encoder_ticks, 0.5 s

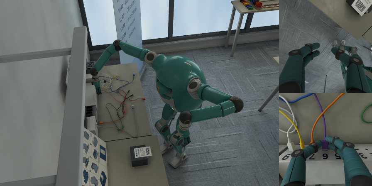R joints 78 95 -85 87 105 -62 -56, 442 -522 797, -1 3 -100, 46 89 2, 11, tips 0 -17 144, 12 8 146, -12 14 147. L joints 84 115 -61 122 -69 82 -60, 360 405 986, 1 -5 -100, 1 -100 5, 30, tips 0 24 145, 12 -23 146, -12 -23 146. Torso joints 431. Base. Camera 1098 1029 2312, -42 -59 -69, -79 61 -5
2937,3127,1079,3038,3239,1347,1410,11,0,-17,144,12,8,146,-12,14,147,3000,3355,1359,3433,1268,2980,1368,30,0,24,145,12,-23,146,-12,-23,146,431,0,0,2048

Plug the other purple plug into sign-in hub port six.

2939,3106,1084,2995,3242,1339,1385,0,0,-4,140,12,-3,142,-12,4,142,3001,3349,1360,3430,1265,2984,1372,30,0,24,145,12,-23,146,-12,-24,146,432,0,0,2048
